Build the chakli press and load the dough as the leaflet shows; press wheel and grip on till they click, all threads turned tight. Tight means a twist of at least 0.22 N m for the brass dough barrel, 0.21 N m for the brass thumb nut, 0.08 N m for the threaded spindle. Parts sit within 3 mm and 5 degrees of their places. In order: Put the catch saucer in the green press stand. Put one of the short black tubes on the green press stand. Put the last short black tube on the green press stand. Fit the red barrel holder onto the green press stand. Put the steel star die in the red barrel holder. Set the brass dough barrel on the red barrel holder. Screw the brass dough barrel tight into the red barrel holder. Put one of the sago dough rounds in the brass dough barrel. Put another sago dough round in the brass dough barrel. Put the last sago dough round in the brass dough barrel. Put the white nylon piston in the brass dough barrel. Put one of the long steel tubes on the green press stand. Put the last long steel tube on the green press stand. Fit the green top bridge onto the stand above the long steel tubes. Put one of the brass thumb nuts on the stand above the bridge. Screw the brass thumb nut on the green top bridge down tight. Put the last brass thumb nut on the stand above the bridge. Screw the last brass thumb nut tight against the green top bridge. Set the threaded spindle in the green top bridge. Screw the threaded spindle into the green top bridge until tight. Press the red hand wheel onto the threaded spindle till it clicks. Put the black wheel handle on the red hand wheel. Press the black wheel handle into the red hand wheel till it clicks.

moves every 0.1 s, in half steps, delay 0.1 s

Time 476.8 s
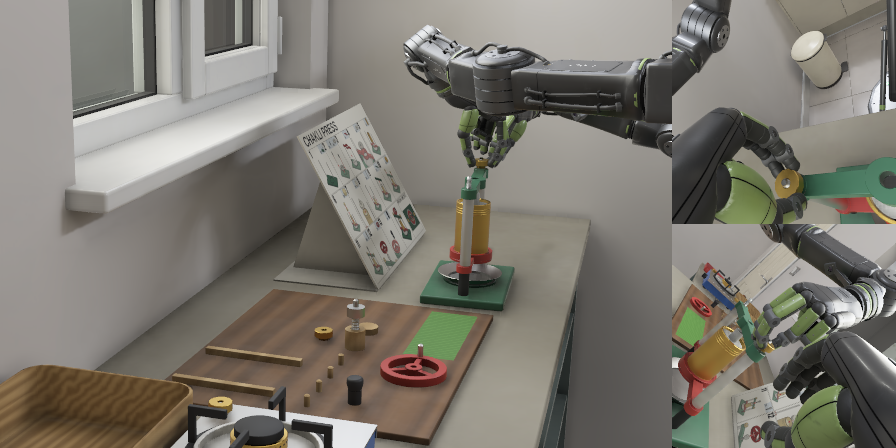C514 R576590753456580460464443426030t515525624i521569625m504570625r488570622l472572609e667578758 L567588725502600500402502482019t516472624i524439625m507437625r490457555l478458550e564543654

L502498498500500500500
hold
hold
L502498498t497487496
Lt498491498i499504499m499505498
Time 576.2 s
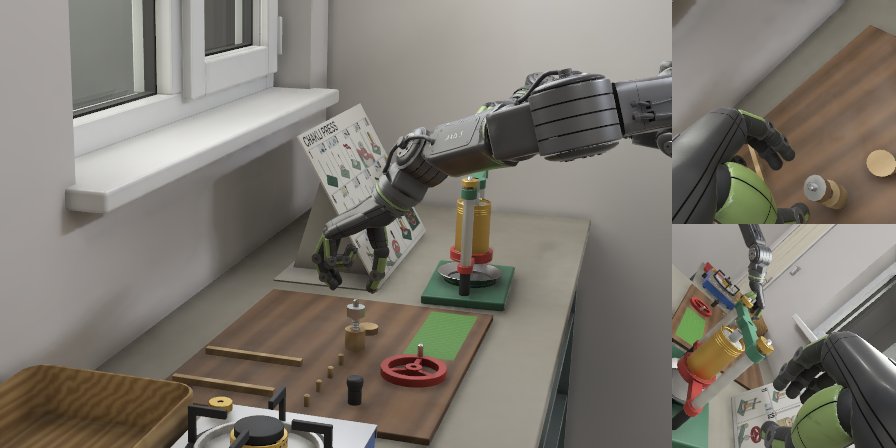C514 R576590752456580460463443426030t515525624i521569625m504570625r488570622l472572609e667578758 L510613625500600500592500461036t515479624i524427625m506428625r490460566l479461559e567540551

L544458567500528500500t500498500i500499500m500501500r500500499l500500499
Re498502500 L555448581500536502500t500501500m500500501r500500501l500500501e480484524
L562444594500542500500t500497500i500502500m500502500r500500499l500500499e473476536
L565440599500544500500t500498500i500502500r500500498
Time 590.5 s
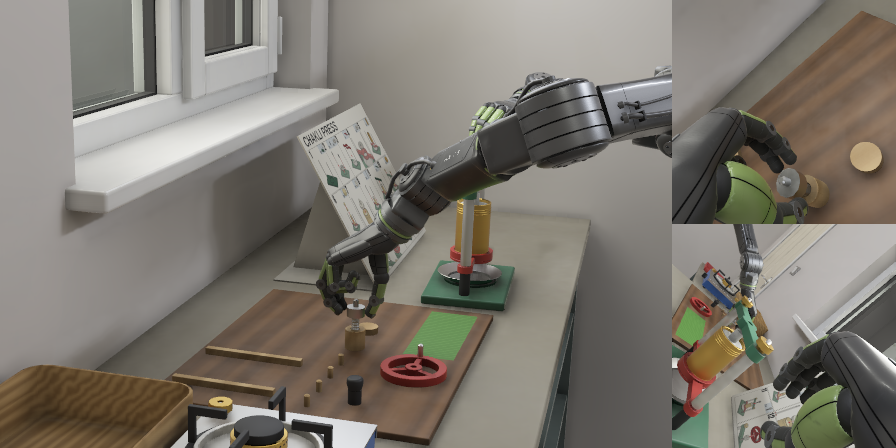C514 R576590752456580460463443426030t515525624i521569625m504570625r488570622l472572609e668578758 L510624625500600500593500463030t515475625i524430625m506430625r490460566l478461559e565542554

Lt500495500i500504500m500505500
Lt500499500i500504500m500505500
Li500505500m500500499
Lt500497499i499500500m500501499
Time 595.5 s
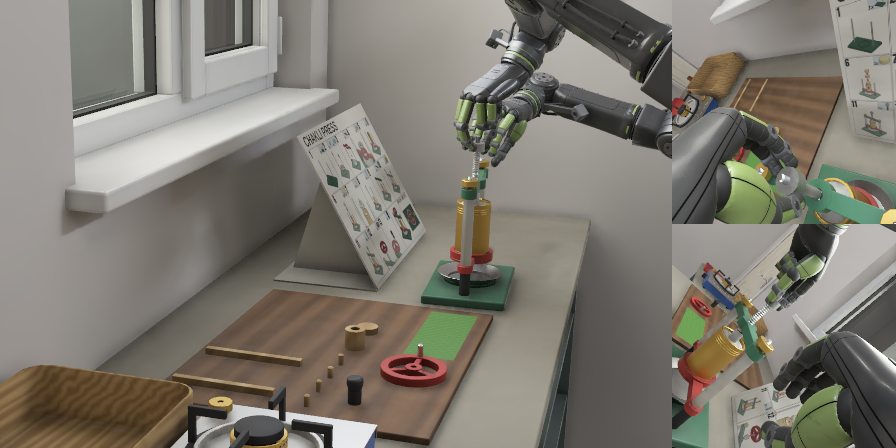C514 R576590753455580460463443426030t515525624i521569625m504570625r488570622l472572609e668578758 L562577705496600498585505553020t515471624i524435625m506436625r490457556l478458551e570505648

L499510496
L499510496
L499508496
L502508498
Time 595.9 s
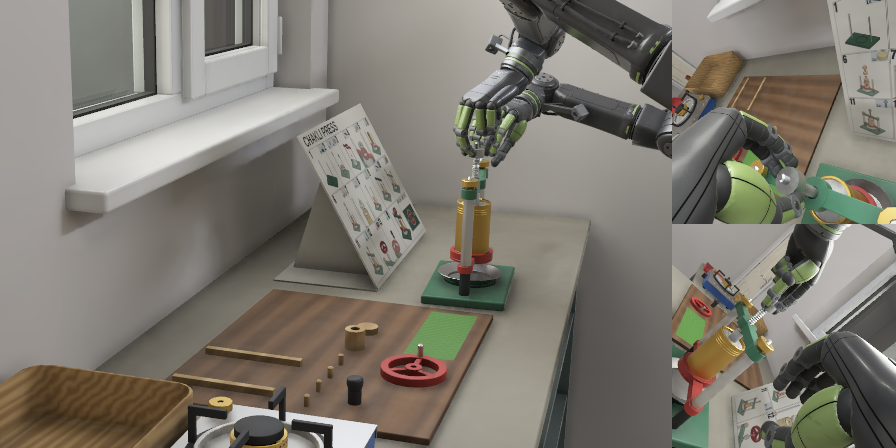C514 R576590753455580460464443426030t515525624i521569625m504570625r488570622l472572609e668578758 L562579705496600498585504553020t515471624i524435625m506436625r490457556l478458551e570506649

L501510496
L499496496
hold
hold
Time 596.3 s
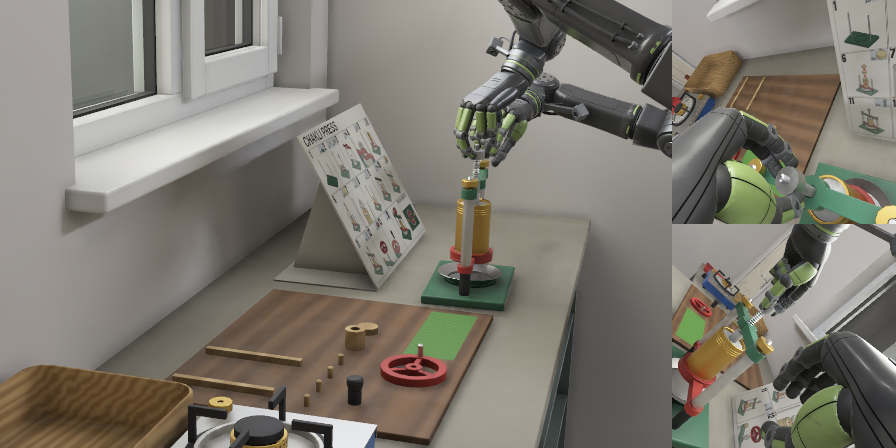C514 R576590753455580460463443426030t515525624i521569625m504570625r488570622l472572609e668578758 L562580705496600498585505553020t515471624i524435625m506436625r490457556l478458551e570507649

hold
hold
hold
L501498496500546500500t500486496i499506498m500508497
L499498496500594500500
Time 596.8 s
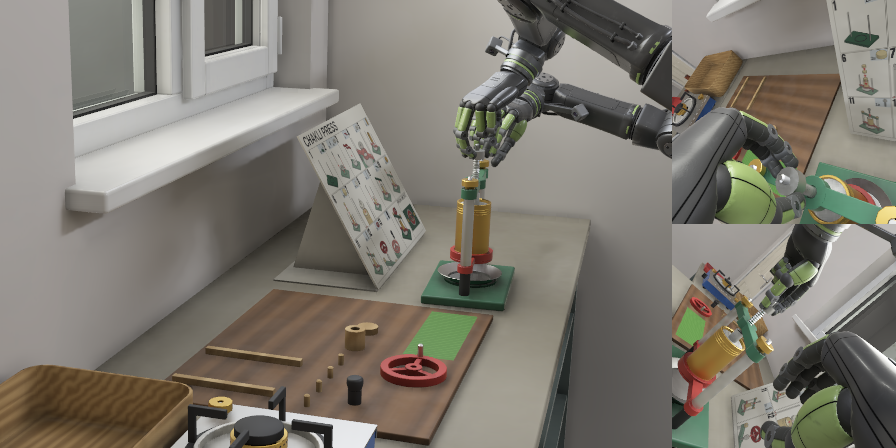C514 R576590753455580460464443427030t515525624i521569625m504570625r488570622l472572609e668578758 L562580705496600498587504549020t515471624i524436625m506436625r490457556l478458551e568506647

L499498494500612500500e463478418
L499498494500614502500t501485496
L499498496500614502500e457502398
L499498496500612500500t500485496
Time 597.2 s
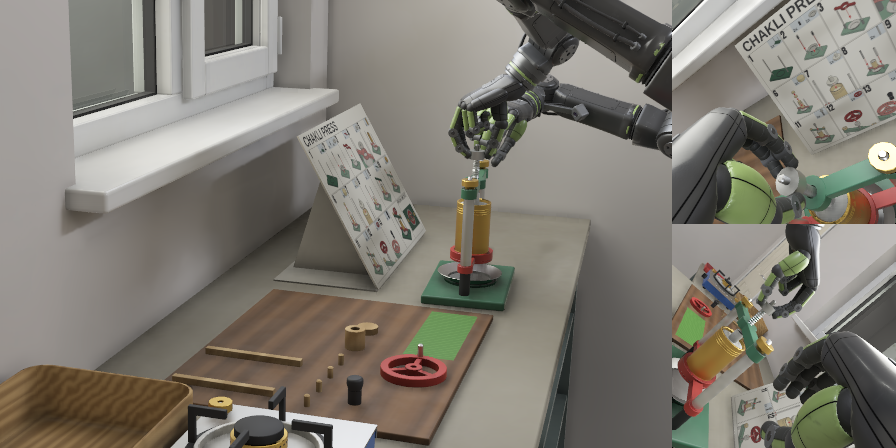C514 R576590752455580460464443426030t515525624i521569625m504570625r488570622l472572609e668578758 L562580705496600501598504479020t515471625i523436625m506437625r490457556l478458551e562503633

L499498494500608500500e466522401
L499498494500602500500
L499498496500588502500e486516442
L499500496500572500500
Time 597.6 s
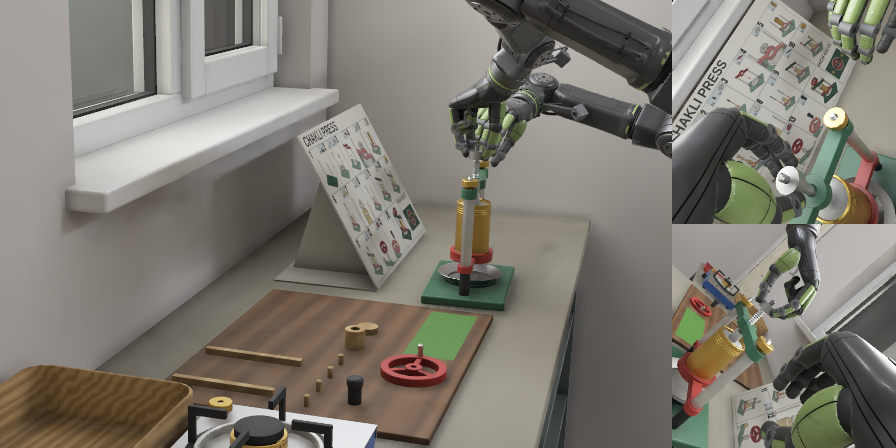C514 R576590753455580460463443426030t515525624i521569625m504570625r488570622l472572609e668578758 L562580704498600503553503415020t516470624i524435625m506436625r490457556l478458551e555507612

L497498496500562500500
L498498498502560500500
L498498498502560500500e473578487
L498498498500562498500e470600492
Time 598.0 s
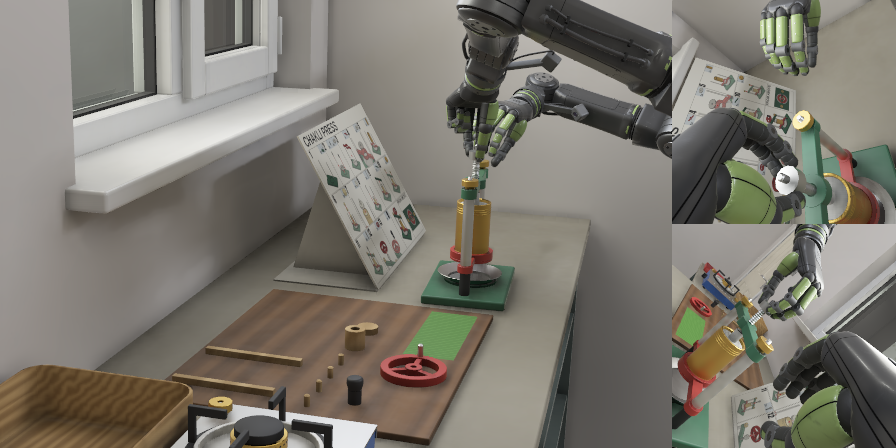C514 R576590753455580460463443426030t515525624i521569625m504570625r488570622l472572609e668578758 L562580704499600504505504400020t515470624i524435625m506436625r490457556l478458551e552511605

L497498496500564498500e477602507
L500500498500572500500e485602526
L500500498498588500500e493596556
L498500498498602500500
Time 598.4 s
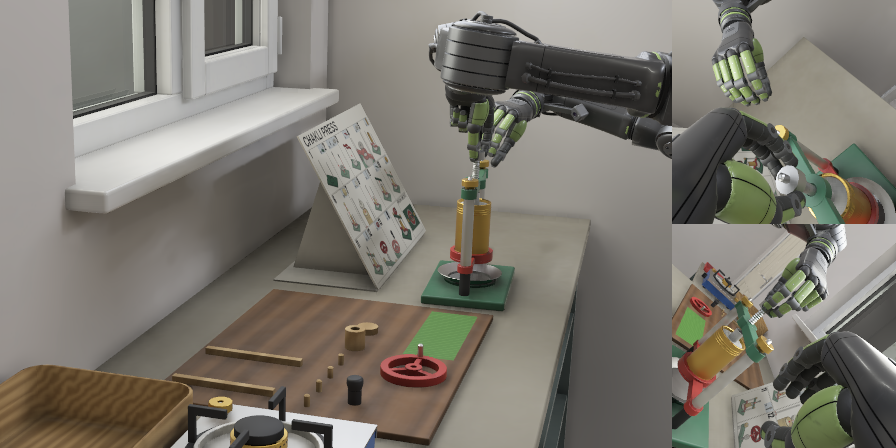C514 R576590753456580460463443426030t515525624i521569625m504570625r488570622l472572609e668579758 L562580704502600504458504410020t516470624i524435625m506436625r490457556l478458551e547532606

L500500498500610500500t499488496i499508498m500510496
L502500498500598500500
L502500498500558500500
hold
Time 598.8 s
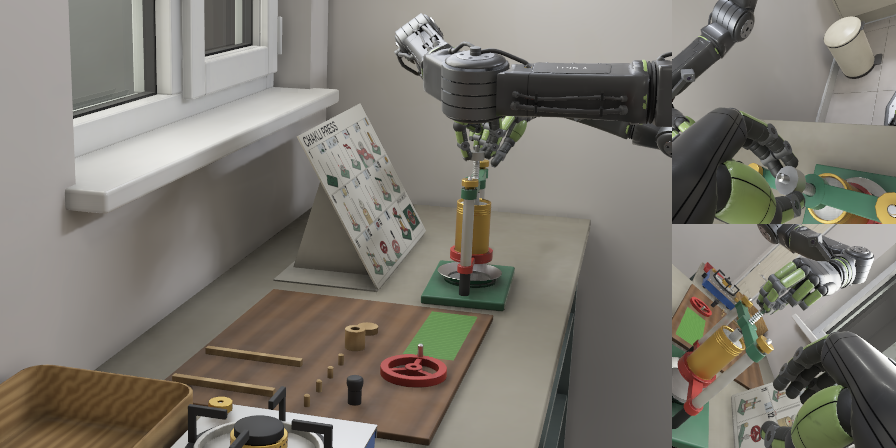C514 R576590753456580460463443426030t515525624i521569625m504570625r488570622l472572609e668578758 L562580705505600502407505463020t515470624i524435625m506436625r490457556l478458551e550542626

hold
hold
Lt500491498i499504499m500506498
L502500498500490502500t500498500i500501500m500501500
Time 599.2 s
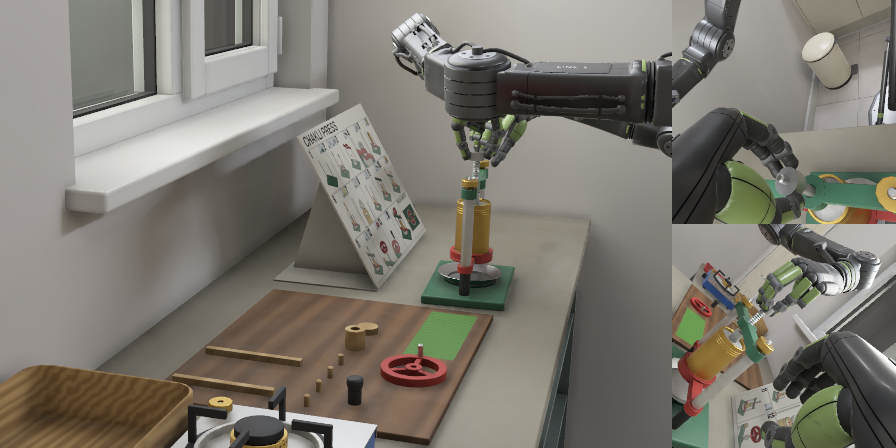C514 R576590753455580460463443426030t515525624i521569625m504570625r488570622l472572609e668578758 L562580705505600502404505471020t514471624i524436625m506436625r490457556l478458551e550542628

L502502498500450502500t500502500i500498500m500499500e486494450
L502502500500408500500t500503500i500496500m500496500
L502500498502396500500t501503500i500496500m500496500
L502496498502400500500t501503500e492466422
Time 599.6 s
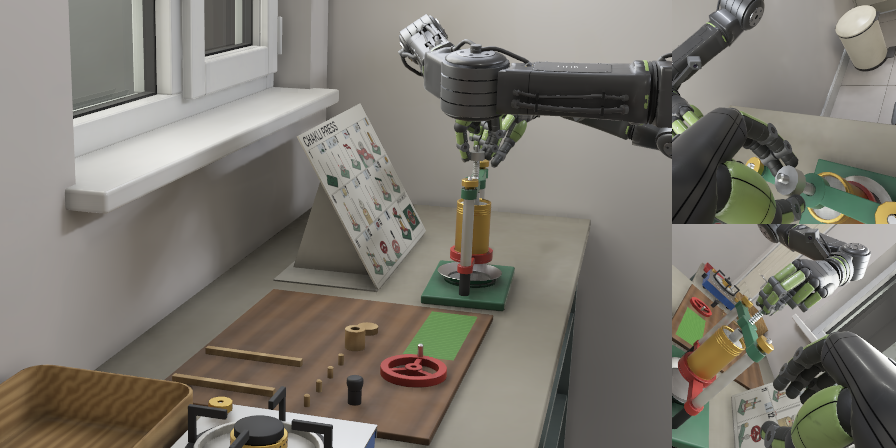C514 R576590753456580460463443427030t515525624i521569625m504570625r488570622l472572609e668578758 L562581705503600502420503440024t514473624i524434625m506434625r490457556l478458551e548541618

L504496499502410500500m500498500r500501502l500501501
L504496499504418499500r500502506l500501503e503452463
L502498500504424497500i500499500m500499500r500501504l501503504
L502496500502426498500r500503504l501501505e503474495
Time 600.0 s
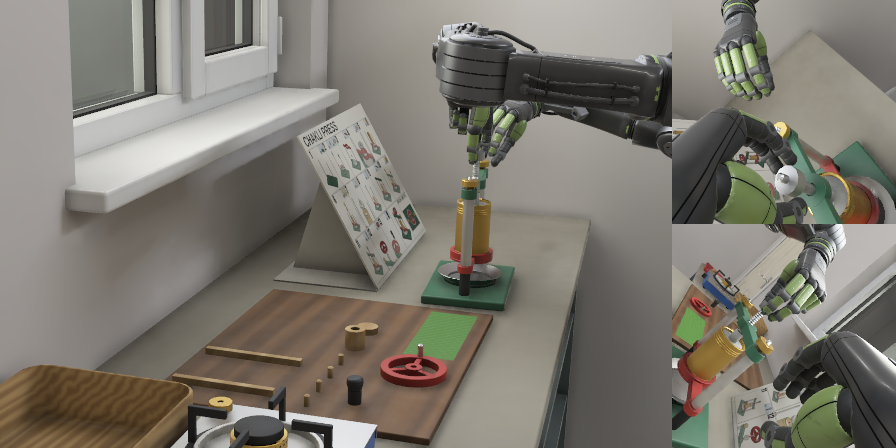C514 R576590753456580460463443426030t515525624i521569625m504570625r488570622l472572609e668578758 L562581705500600504483504402030t515476624i524431625m506431625r490459560l478459553e548530604

L502498500500424500500r500502504e500494510
L500498500502422500500l500500503
L500498500502418500500
L502496498500406500500r500499502l500500502e509476565
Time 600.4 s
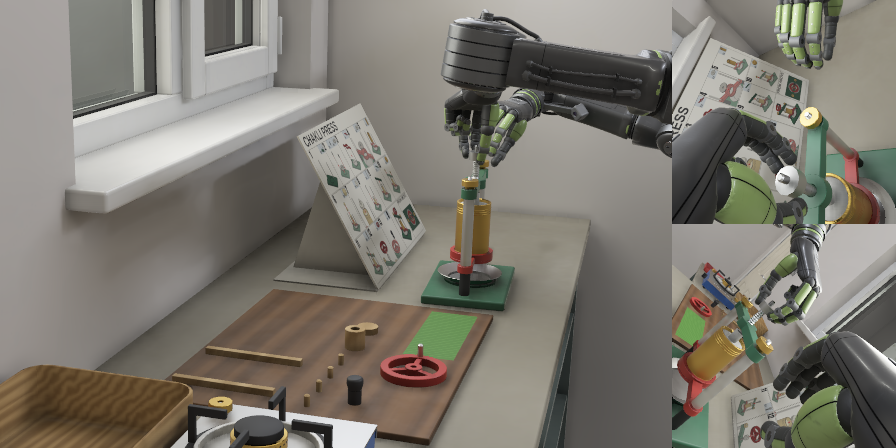C514 R576590752456580460463443426030t515525624i521569625m504570625r488570622l472572609e668578758 L562581705499600504531504405030t515476624i524430625m506431625r490461564l479461557e548529606

L502496498500396500500
L502498500502388500500
L502498500502384500500e531490612
L502500498500382498500e545470613
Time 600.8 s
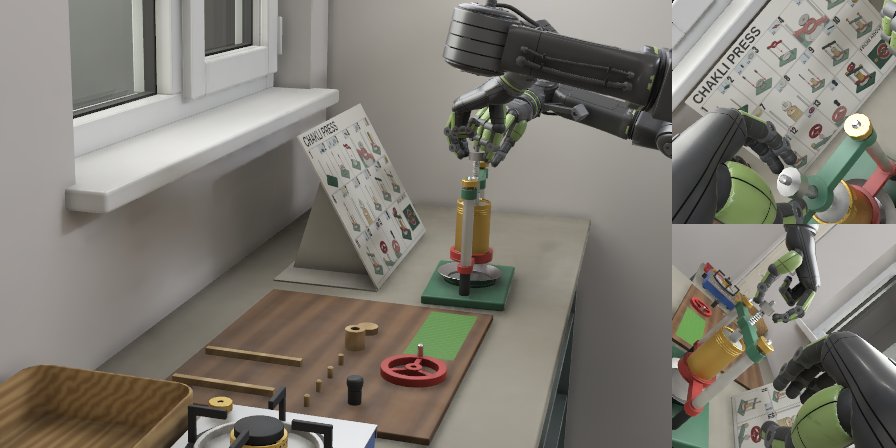C514 R576590753456580460463443426030t515525624i521569625m504570625r488570622l472572609e668578758 L561581705496600503592504461031t515476624i524430625m506431625r490460566l478461559e552524628

L504498497498382498500e558452607
L503496495498382500500e568442596
L503496495498394500500e569448580
L502496498500436500500
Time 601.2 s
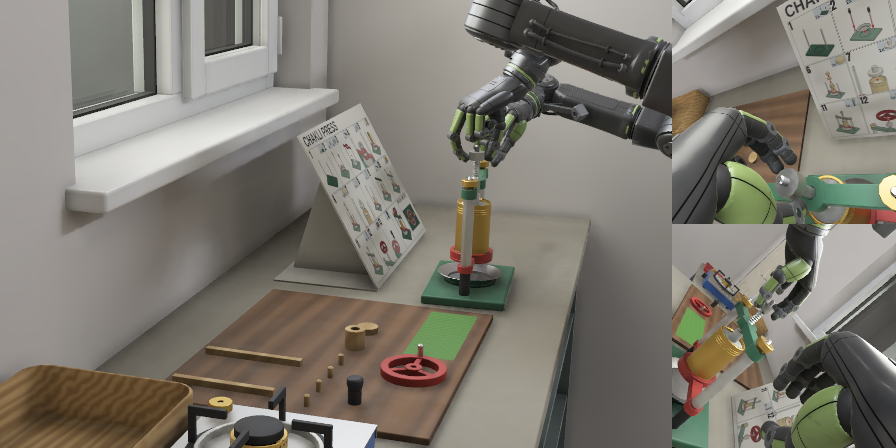C514 R576590753456580460463443426030t515525624i521569625m504570625r488570622l472572609e668578758 L561581704496600499593504536031t515476625i524430625m506431625r490460566l478460559e562516644

L502496498502478500500
L499498494e505496503
hold
hold
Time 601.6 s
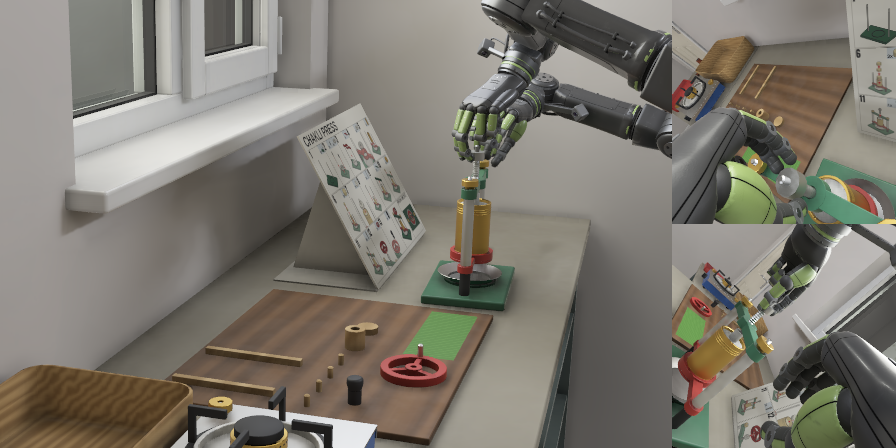C514 R576590752456580460463443426030t515525624i521569625m504570625r488570622l472572609e668578758 L561581704496600498579504561031t515477625i524430625m506431625r490460566l478460559e567512650

hold
hold
L499500496
L499500494
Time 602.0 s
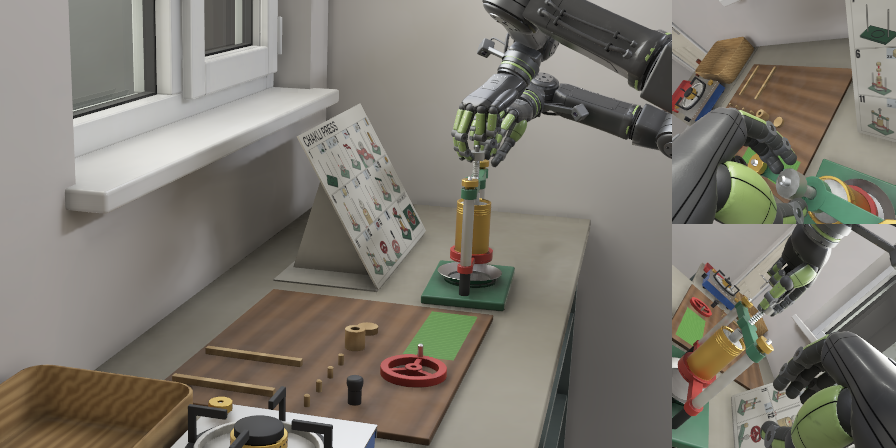C514 R576590753455580460464443427030t515525624i521569625m504570625r488570622l472572609e668578758 L562581704496600498579504561031t515476625i524430625m506431625r490460566l478460559e567512650

hold
hold
hold
Li500504500m500505500
L502496498500502500500
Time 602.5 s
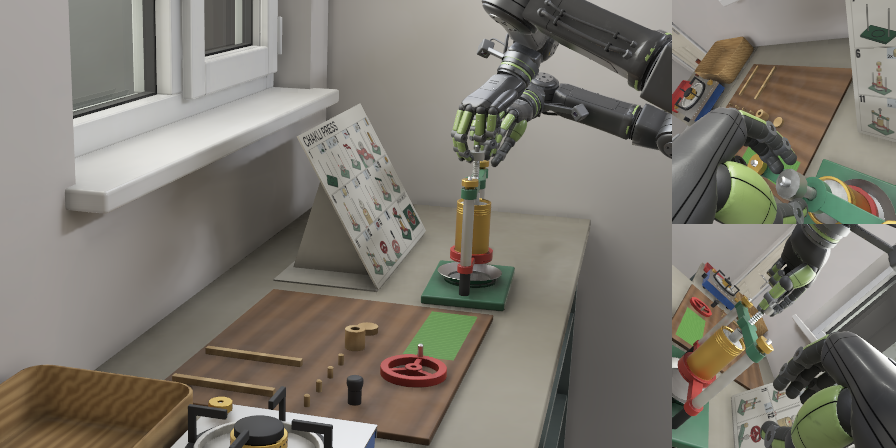C514 R576590753455580460464443426030t515525624i521569625m504570625r488570622l472572609e668578758 L561581704496600498579504561031t515477625i524430625m506431625r490460566l478460559e567512649

Li500504500m500505500
L502498500500504500500i500504500m500505500
Li500504500m500505500
L500498498500510500500i500504500m500505500
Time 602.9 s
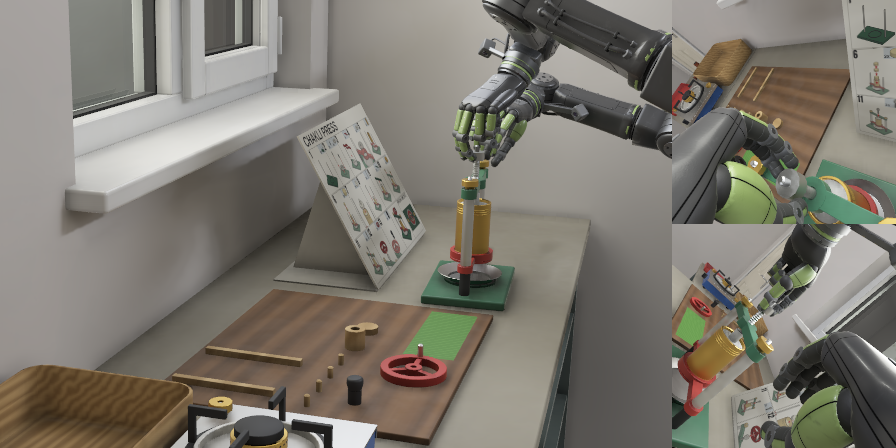C514 R576590753455580460464443426030t515525624i521569625m504570625r488570622l472572609e668578758 L561581704496600498581504559025t515476625i524436625m506437625r490460566l478460559e567512649

L500498498500550500500i500504500m500500499
L500498498500592500500i500505500m500499500
L500498498500612500500t500497500i499500500m500502500e463478420
L502498498500614500500t501492499i499502499m500505499r500500499l501500499
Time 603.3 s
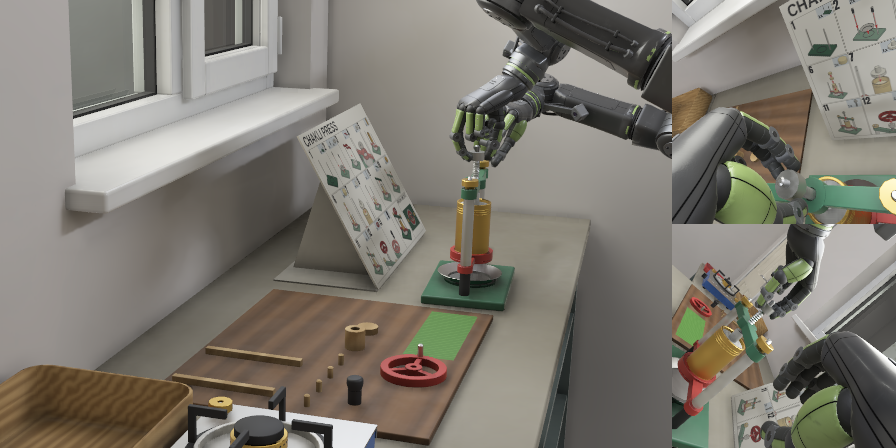C514 R576590753455580460464443427030t515525624i521569625m504570625r488570622l472572609e668578758 L561581705496600499599504517023t515477625i524439626m506438625r490460566l478460559e564510643

L502498498500616500500t501486497i499505498m500507497r500500497l501500497e459498398
L502498498500616500500t501485496i499508497m500508496
L502498498500612500500t500486496r500500497
L502498498500606500500t500486496i499509497m500509497r500500497l500500498e476520411
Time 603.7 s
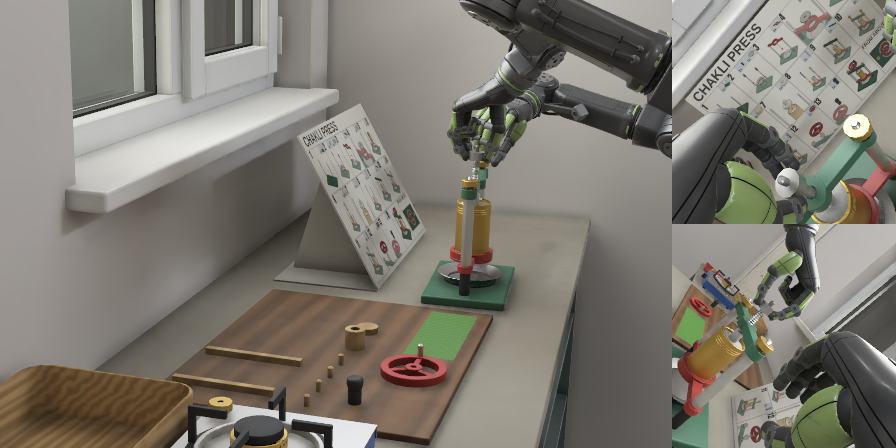C514 R576590753455580460463443427030t515525624i521569625m504570625r488570622l472572609e668578758 L561581705497600502577503436020t516474624i524438625m506439625r490460563l479460557e555509622

L501498496500590500500l500500498e489508437
L501498496500574498500m499509497r500500497l500499498
L502498498500564498500
L502498498502562498500t499487497m499510496r500499497l500499498
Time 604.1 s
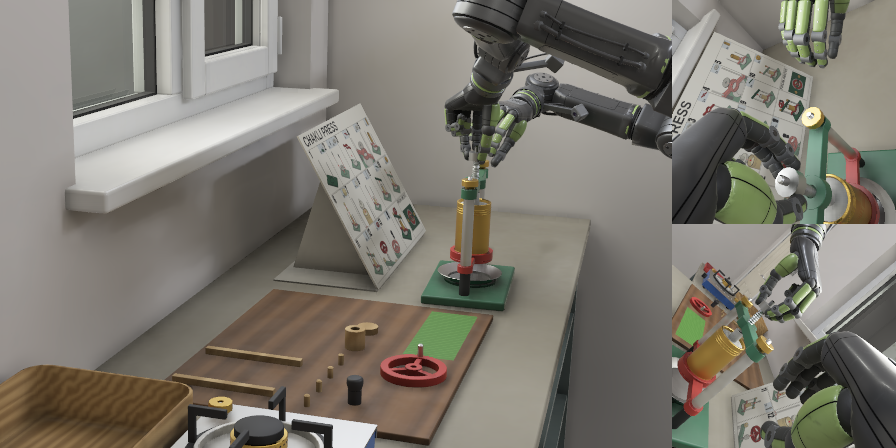C514 R576590753455580460463443426030t515525624i521569625m504570625r488570622l472572609e668578758 L562581705499600503523503403019t516473624i525439625m506439626r490460560l479460554e552512608

L501498496502562498500e481564486
L499498496500564498500e477592498
L499498496498566498500r500499499l500499498e481602516
L499498496498576498500e489604535
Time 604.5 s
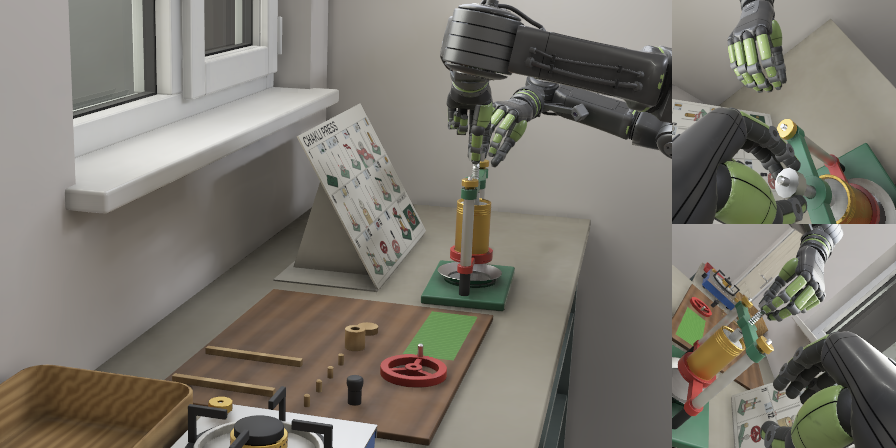C514 R576590753455580460463443426030t515525624i521569625m504570625r488570622l472572609e668578758 L562581705501600504470504405019t515473624i525439625m506439626r490459557l478459552e548530606

Re494500499 L499500496498592498500e499594564
L501500494498606498500r499499499
L501500494498612498500
L501498496497594496500
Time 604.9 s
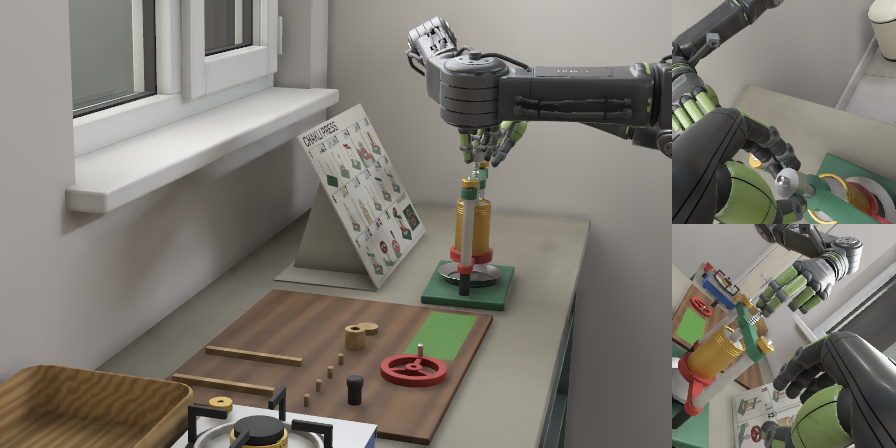C514 R576590753456580460463443426030t515525624i521569625m504570625r488570622l472572609e668578758 L562581705502600502419503442019t515473624i525439625m506439626r490458556l478458551e548542616

L501498494497550496500
hold
hold
hold
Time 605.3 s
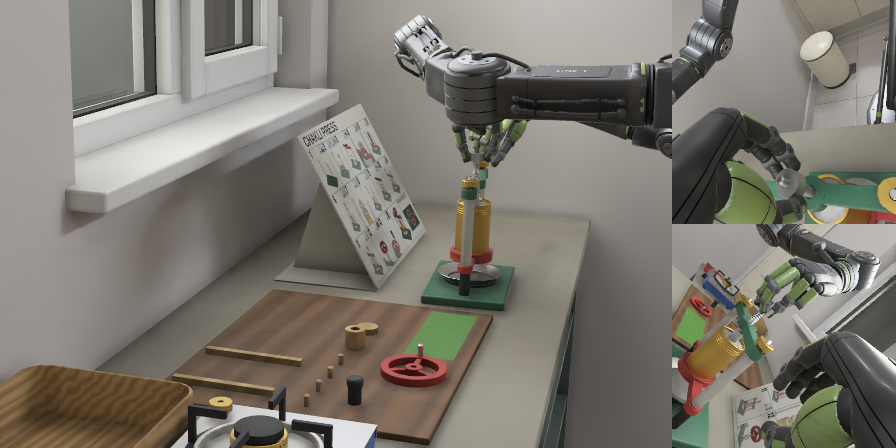C514 R576590753456580460464443426030t515525624i521569625m504570625r488570622l472572609e668578758 L562581705504600501404504471019t515473624i525439625m506439626r490458556l478458551e551543629

L501498496500500500500
hold
hold
hold
L502498498500500500500
